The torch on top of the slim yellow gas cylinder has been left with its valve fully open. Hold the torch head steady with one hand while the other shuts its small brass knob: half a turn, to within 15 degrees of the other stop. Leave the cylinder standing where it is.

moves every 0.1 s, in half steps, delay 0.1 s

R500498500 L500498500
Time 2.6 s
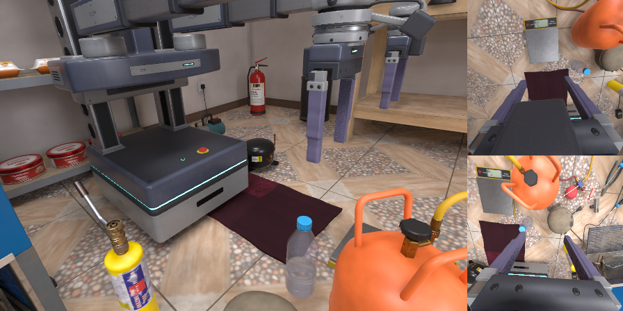C524 R534539338500600500432500427080e516476355 L592539400500600500432500427080e573476417

R497498500 L496498498
R492498499 L492498494
R480498498 L482498484500502500500
R469498497502500499500 L474498475500504500500
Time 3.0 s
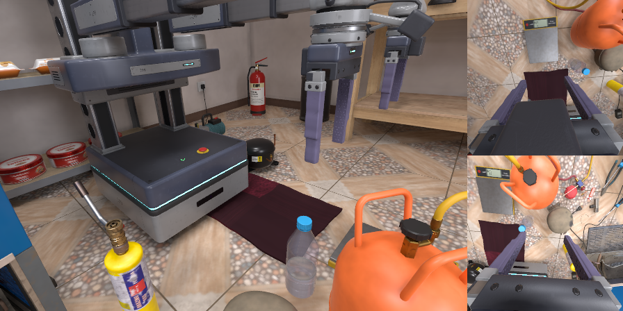C524 R532539337500600500432500427080e514476355 L590539399500600500432500427080e572476416

R458498496 L460498463500506500500
R447498495502500499500 L449498454500508500500
R432498493500500497500 L435498445500510500500
R422498494502500496500 L423498437500510500500
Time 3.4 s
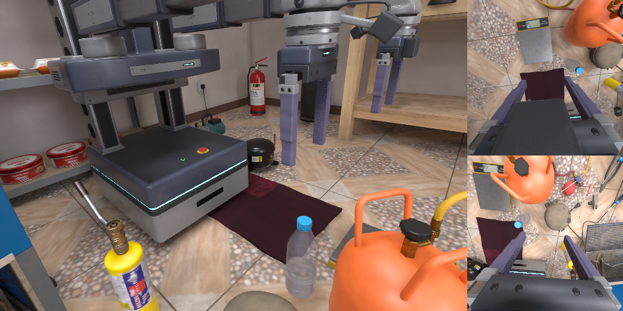C524 R522539336501600501432502427080e503476354 L580539390500600501428500431080e563476408

R414496493503500497500 L413498431500510500500
R414496495503500497500 L409496432500512500500
R413496498502500496500 L407496436498512501500
R410496501502500496500 L403498437498512501500
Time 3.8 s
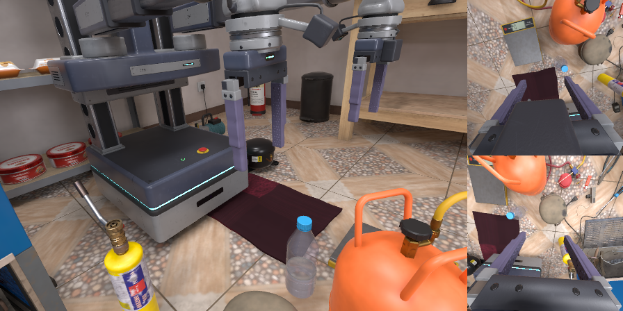C524 R504539335504600503432505427080e486476353 L561539376500600501422500437080e547476396

R412496502 L401498442499512498500
R411496505502500499500 L398498444500512500500
R414496508502502496500 L397498450498512501500
R416496511502502496476 L398498451498512501486
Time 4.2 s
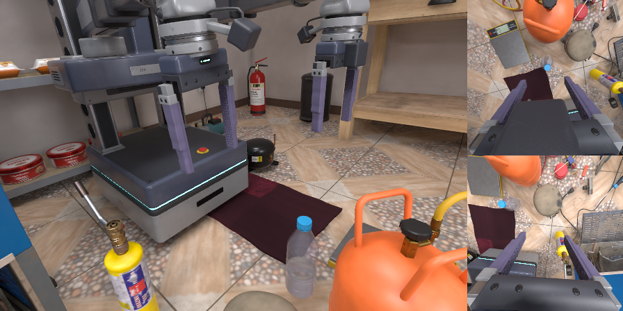C524 R486539336507600504432508427080e468476355 L541539364500600500417500444080e529476386

R415496513500500497500 L394498455500512500500
R418498513500500497500 L393498458500512500500
R419496517500502497500 L392498462498512501500
R420496519502502496500 L391498465498512501500
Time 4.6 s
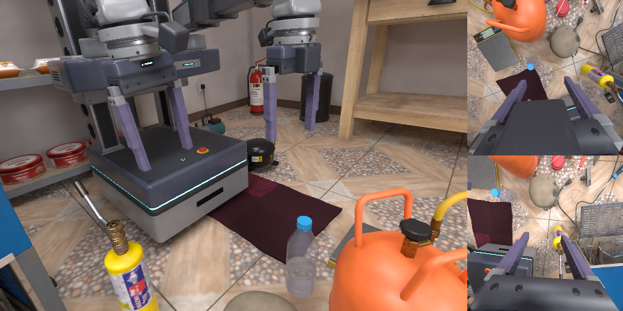C524 R469539339509599505432510428058e451476359 L519539355500600500413500451070e510476379

R420496522500502497500 L392498469500512500500
R422498522500502497500 L390498473500512500500
R425496525499502496500 L390498476498512501500
R427496528499502496500 L390498479498512501500
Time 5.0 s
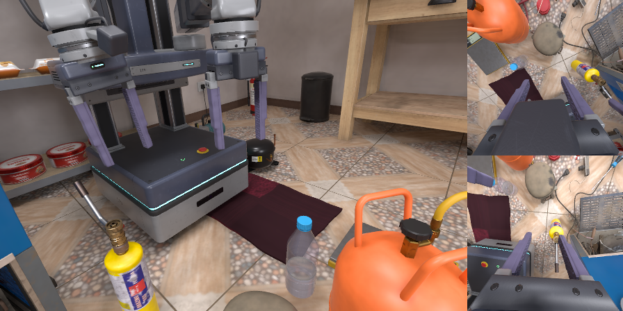C524 R452539344513599505431513429056e436476364 L496539349501600500409501459066e490476374

R427496531500502497500 L388498483501512502500
R428496533500502497500 L386498487501512502500
R431496533499502496500 L387498491498512501500
R434496536499504496500 L387498494498512501500
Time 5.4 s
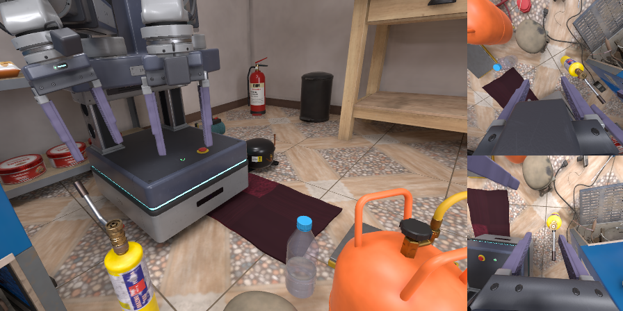C524 R437538350516599505430515430056e421476372 L472539346500600500406500467066e470476371

R437496536497504497500 L391498499500510500500
R438496538497502497500 L390498502500512500500
R447496536499502498500 L400498504500510500500
R454496532500502497500 L413498507500510503500
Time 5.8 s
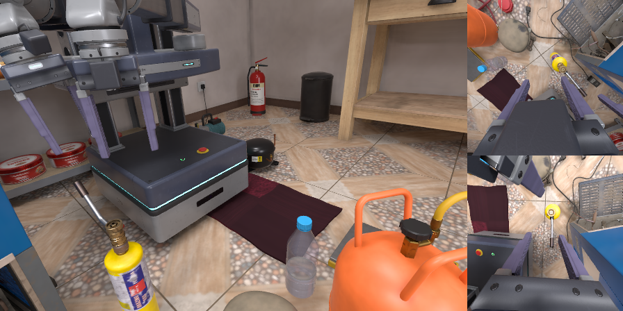C524 R425538358519598503429516431056e410476381 L450539347501600500403501474066e450476372

R463496528499502498500 L430498506500508503500
R472496523499502498500 L444498507500506500500
R481498518 L460498504500504500500
R488498510500502500500 L474498503
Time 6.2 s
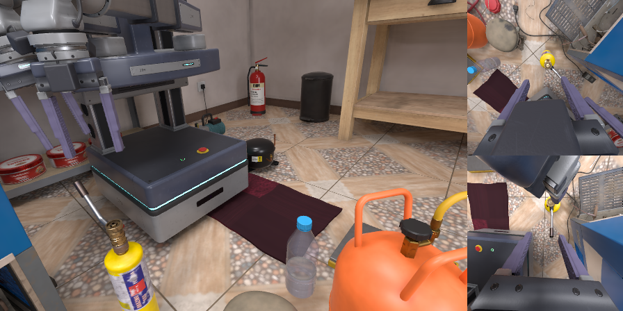C524 R419538363521598502429517432056e404476386 L438539348501600500402501479066e440476373

R494498505 L488498502
hold
hold
R501498502
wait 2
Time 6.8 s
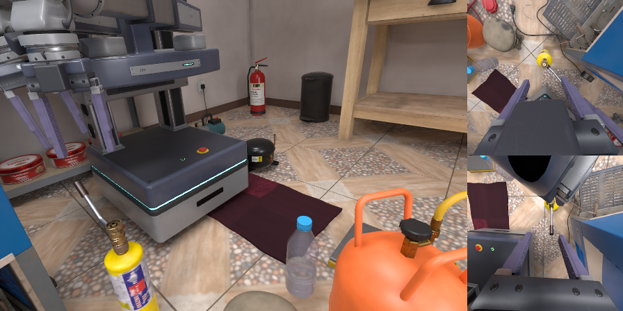C524 R418538363521598502428517432056e403476387 L436539348500600500402500479066e439476373

R501498502 L501498502
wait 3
R501500502 L501502502
R501510502e500512500 L501510502e500512500
R501524502e500526500 L501524502e500526500
R500538500e500538500 L500538500e500538500
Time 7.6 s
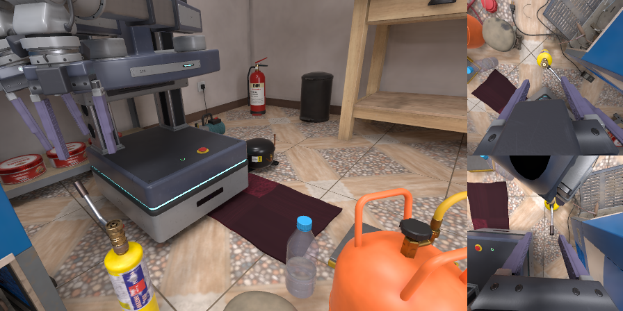C524 R418541363521598502428517432056e403479387 L436543348500600500402500479066e439479373

R500548500e503546500 L500548500e500546500
R500558500e503548500 L500558500e500548500
R501556502e504546502 L501558502e500546500
R501558502e503546500 L501558502e500546500
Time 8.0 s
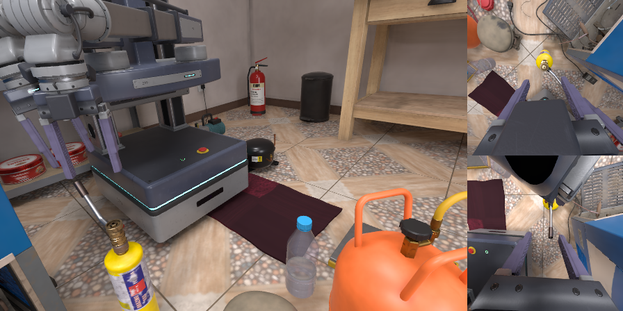C524 R418550363520598502428516432056e404489387 L436551348500600500402500479066e439489373

R501556502e500546500 L501556502e500546500
R500556500e500546500 L500558500e500546500
R500556500e500546500 L500556500e500546500
R500556500e500546500 L500558500e500546500
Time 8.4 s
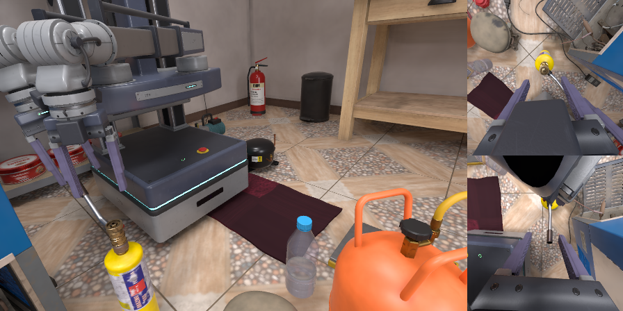C524 R418560363520598502428516432056e404499387 L436562348500600500402500479066e439499373

R501556502e500546500 L501556502e500546500
R501556502e500546500 L501558502e500546500
R500556500e500546500 L500558500e500546500
R500556500e500546500 L500558500e500546500
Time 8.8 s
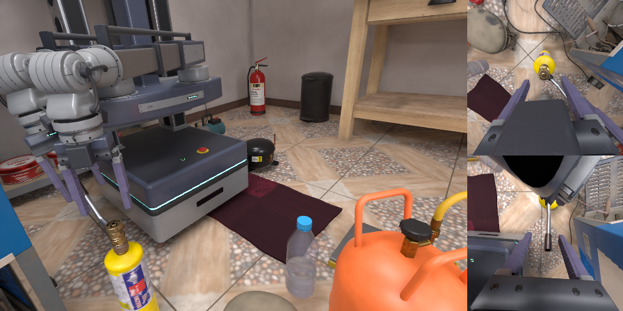C524 R418570363520598502428516432056e404509387 L436571348500600500402500479066e439509373

R500550500e497546500 L500550500e500546500
R501538502e496542501 L501540502e500542500
R500520500e497522500 L501520502e500522500
hold
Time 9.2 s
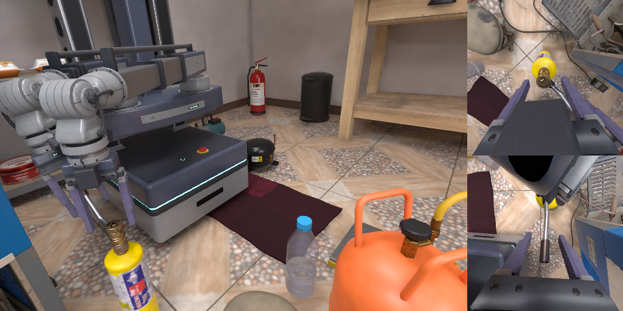C524 R418578363521598502428517432056e403517387 L436580348500600500402500479066e439517373

L500496500
hold
R501498502
hold
R501498502500500500460
R504498499500500500460 L504498499
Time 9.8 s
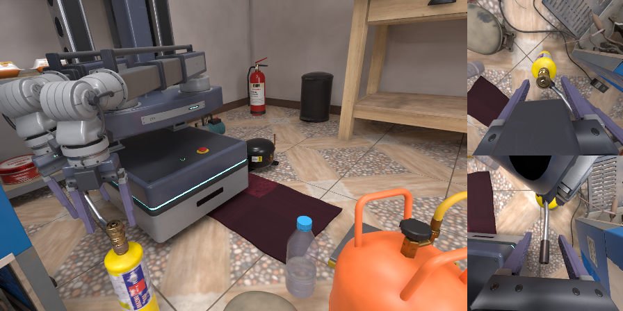C524 R418578364521598502428517432056e403517387 L436579348500600500402500479066e439517373

R507498496500498500460 L506498498
R505498496500498500460
R502498499500500500460 L503498500
R500498500500502500465
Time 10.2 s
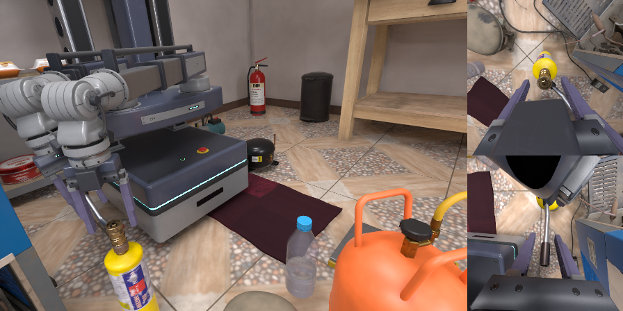C524 R419578363521598503429517432030e404517386 L437579348500600500402500479066e439517373

L501498502498500501460
L500498500498500501460
L500498500500500500460
R501498502 L500498500500500500460
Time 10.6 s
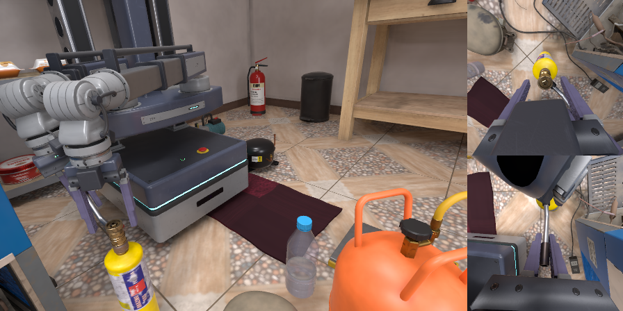C524 R419578363521598502428517432014e404517387 L437579348500600499402500479055e440517373

L501498502500500500460
L501498502500500500460
L500498500500500500467
L500498500
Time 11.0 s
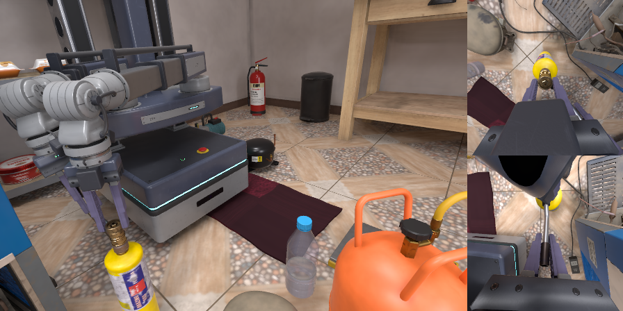C524 R419578363520598502428516432014e404517387 L437579348500600500402500479030e440517373

L500498500500504500500
L500498500500512500500
L500498500500524500500
L500498500500546500500
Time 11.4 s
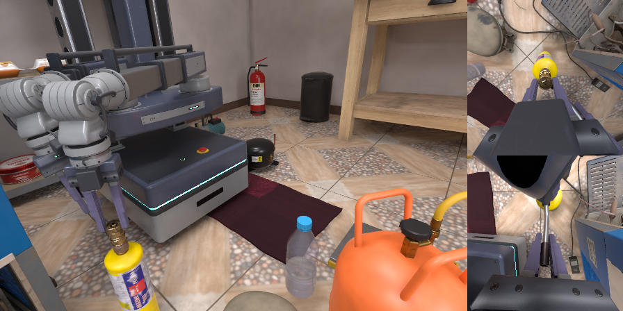C524 R419578363520598502428516432014e404517387 L437579348500600500401500485030e440517373

L500498500500568500500
L500498500500590500500
L500498500500604500500
L500498500500612500500
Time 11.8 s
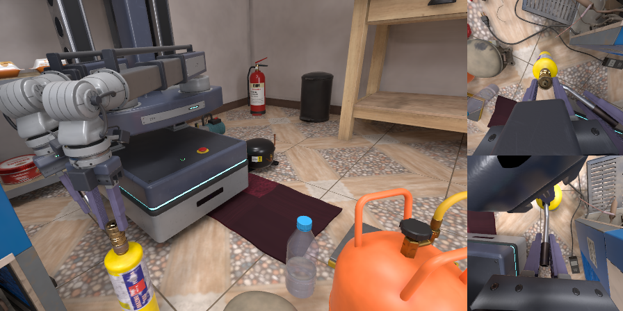C524 R419578363520598502428516432014e404517387 L437579348500600500407500536030e440517373

L500498500500612500500
L501498502500612500500
L501498502500612500500
L502498499500612500500
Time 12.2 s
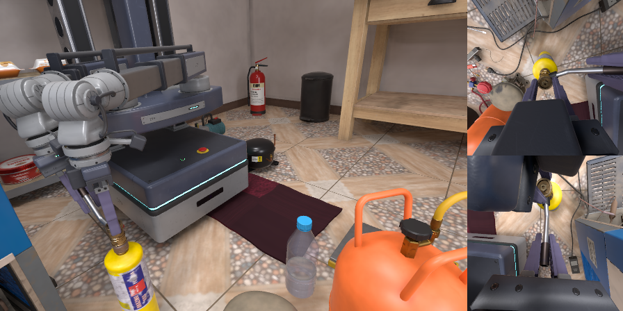C524 R419578363520598502428516432014e404517387 L437579348500600500461500592030e439517373

L502498499500610500500
L502498499500612500500
R501498502500498500500 L503498500498612501500
L502498499498612501500
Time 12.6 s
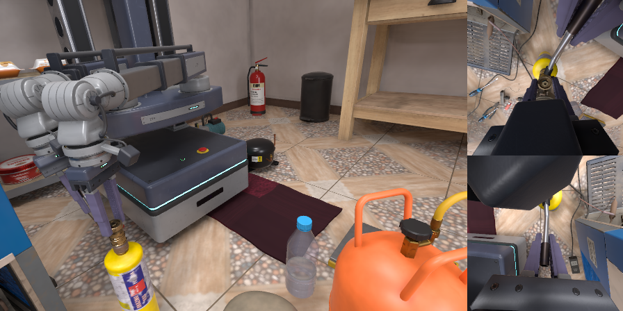C524 R419578363520598502428516432014e404517387 L437579348500600500538500593030e440517373

L502498499500608500500
L502498499500596500500
L502498499498580501500
L502498499498556501500
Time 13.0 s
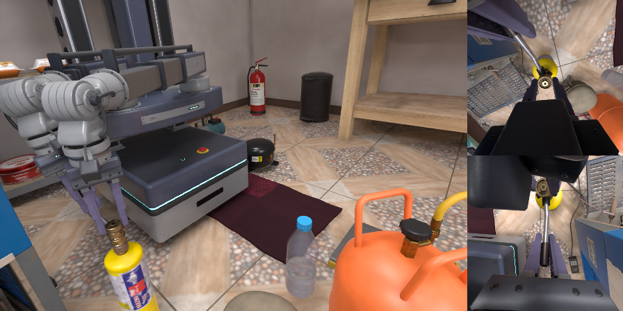C524 R419578363520598502428516432014e404517387 L437579348500600501590500544030e440517373

L502498499498534501500
L502498499498516501500
R501498502502500499540 L502498499498504501536
R501498502502500499540
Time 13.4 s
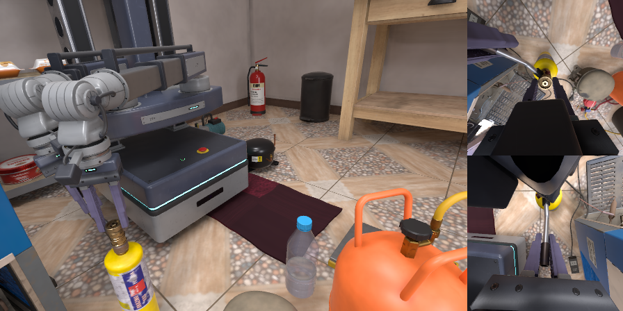C524 R419578363520598502428516432014e404517387 L437579348500600500597500523030e440517373

R501498502502498499540
R500498500502498499540
R500498500500500497533 L500498503500500500500
hold
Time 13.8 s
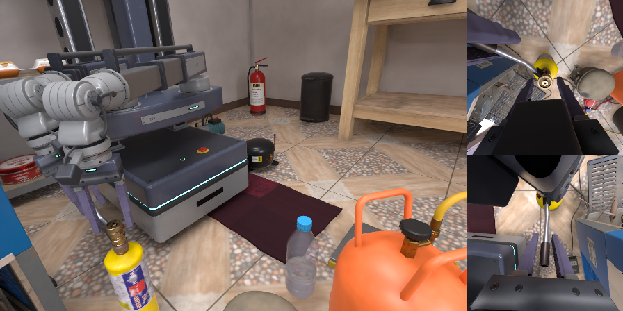C524 R419578363520598502429516432036e404517387 L437579348500600500597500524058e440517373

R500498500500500500500
hold
hold
hold
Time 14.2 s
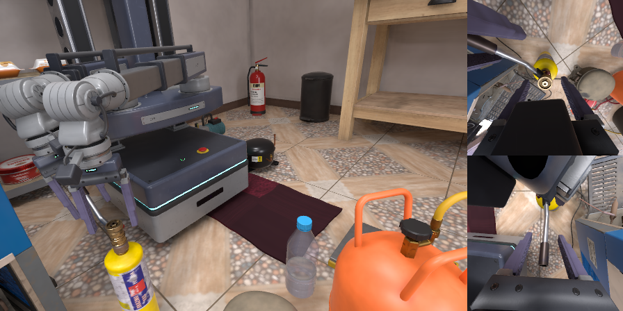C524 R419578363521598502429517432056e404517386 L437579348500600500597500524066e440517373

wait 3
R501496502 L502496499
R501488502e501490502 L500488500e500490500
R500474500e501476502 L500474500e500476500
R500458500e500462500 L500458500e498462501
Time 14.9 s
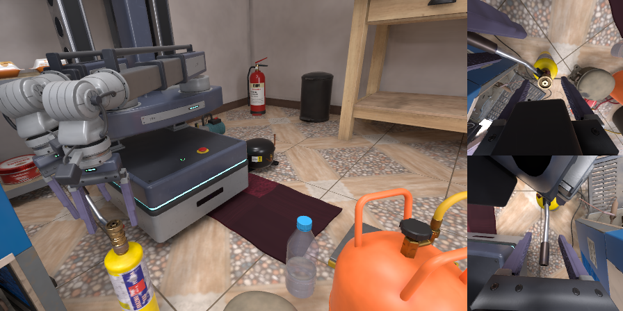C524 R419577363521598502429517432056e404515387 L437578348500600500597500524066e440515373

R500446500e498454501 L500446500e500454500
R501436502e496452501 L501436502e501452502
R501438502e496454501 L501438502e501454502
R501440502e498454501 L500438500e500454500
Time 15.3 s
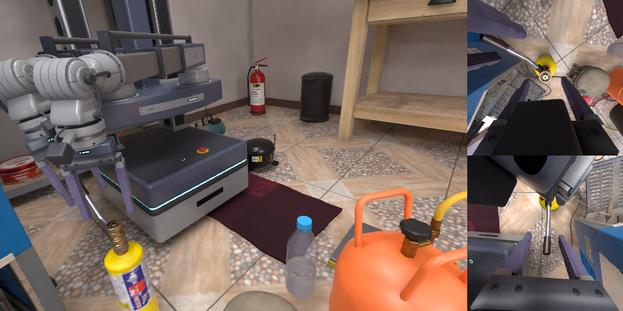C524 R419567363522598503429518432056e403505387 L437569348500600500597500524066e440505373

R500440500e500454500 L500440500e500454500
R500440500e500454500 L500438500e500454500
R500440500e498454501 L501438502e501454502
R501442502e501454502 L501440502e501454502
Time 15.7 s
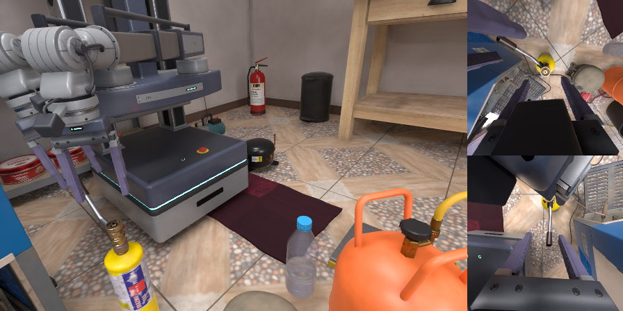C524 R419556363522598503429518432056e403495386 L437557348500600500597500524066e440495373

R501450502e504454502 L501448502e500454500
R501464502e504466502 L500464500e500466500
hold
L500498500
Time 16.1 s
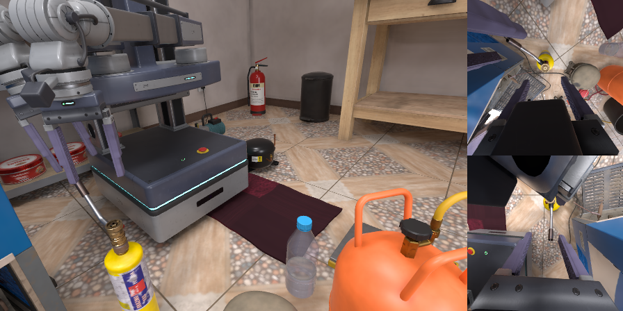C524 R419549363521598502429517432056e404488387 L437550348500600500597500524066e440488373

hold
hold
hold
hold
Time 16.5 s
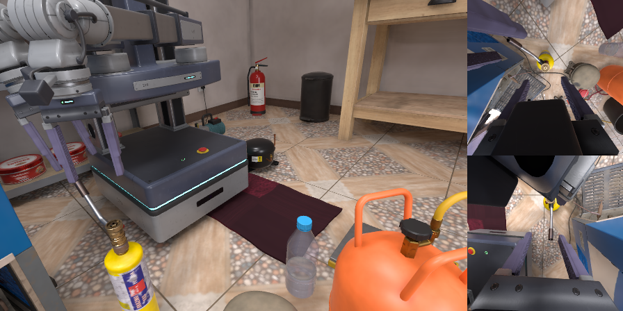C524 R419549363521598502429517432056e404488387 L437551348500600500597500524066e440488373

hold
hold
hold
hold
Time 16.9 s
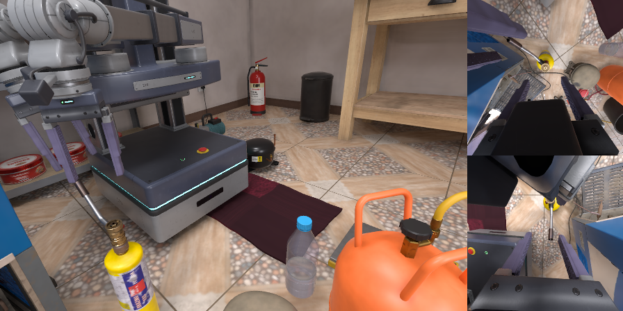C524 R419549363521598502429517432056e404488387 L437551348500600500597500524066e440488373

hold
hold
hold
hold
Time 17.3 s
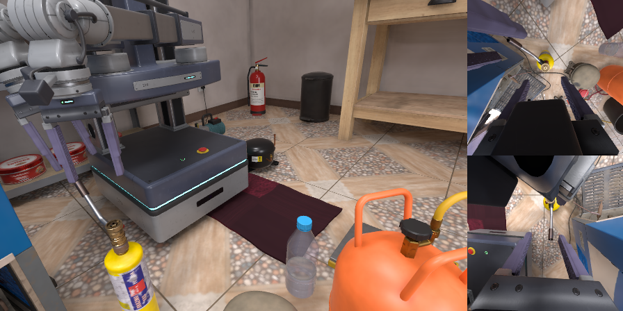C524 R419549363521598502429517432056e404488387 L437551348500600500597500524066e440488373

done
